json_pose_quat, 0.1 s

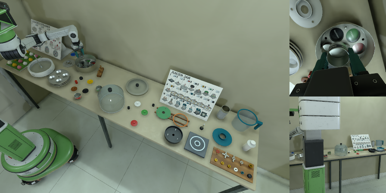R 799 -53 955, 0 0 -100, 95 -31 0, 52. Base. Camera -107 -1141 1977, 57 24 -79, 44 -90 4
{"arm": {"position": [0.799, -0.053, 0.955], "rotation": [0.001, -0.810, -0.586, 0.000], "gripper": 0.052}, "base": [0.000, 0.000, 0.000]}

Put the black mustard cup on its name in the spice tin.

{"arm": {"position": [0.804, -0.034, 0.943], "rotation": [0.001, -0.789, -0.614, 0.000], "gripper": 0.040}}
